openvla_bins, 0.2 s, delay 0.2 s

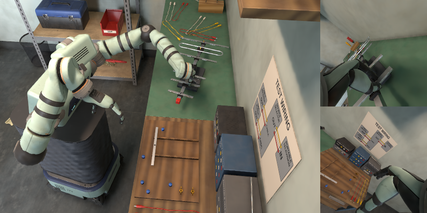R -169 29 874, 0 65 76, 95 23 -20, 81, tips 13 -10 103, 18 89 104, 3 90 105. L 165 -126 1457, 3 63 78, -39 72 -57, 6, tips 13 -28 105, 16 -47 106, 4 -48 105. Base. Camera 1134, -1 -65 -76

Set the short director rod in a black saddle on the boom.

128 128 128 128 128 128 255 128 128 128 128 128 128 128 128 128 128 129 130 128 128 128 0 128 128 128 128 128 128 128 128 128 128 128 128
